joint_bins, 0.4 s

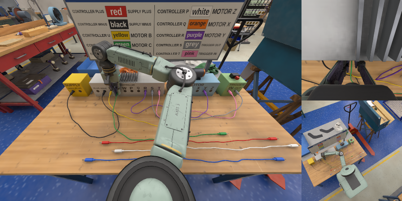R joints 24 102 -81 94 103 -98 71, 707 212 63, 1 0 -100, 1 -100 0, 12. Torso joints 588. Base. Head 0 46. Camera 236 0 478, 69 0 -72, 0 -100 0

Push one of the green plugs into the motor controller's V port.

129 128 129 131 128 128 130 0 128 128 128 128 128 128
